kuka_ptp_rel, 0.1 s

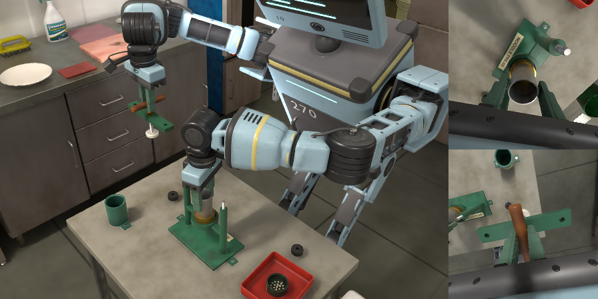R joints 143 42 -92 89 -72 105 -131, 530 -250 295, 0 -1 -100, 0 -100 1, 16. L joints 126 7 -93 72 -83 90 -5, 556 -6 145, 0 1 -100, 94 34 1, 49. Torso joints 381. Base. Camera 1035 571 857, -55 -58 -60, -73 69 0

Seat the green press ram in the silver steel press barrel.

R: GRIP(0.8)
L: GRIP(61.2)
